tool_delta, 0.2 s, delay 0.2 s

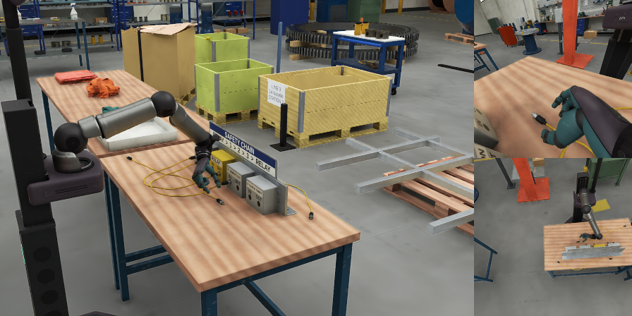R -103 860 1857, 53 74 -42, -64 2 -77, 32, tips 15 15 124, 15 79 125, 6 43 74, -10 40 66, -22 39 59. Base. Camera 915, 0 37 93, 100 0 0

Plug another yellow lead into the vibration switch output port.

R496500505500500501500t500499500i500501500m500500500r500500500l500500500
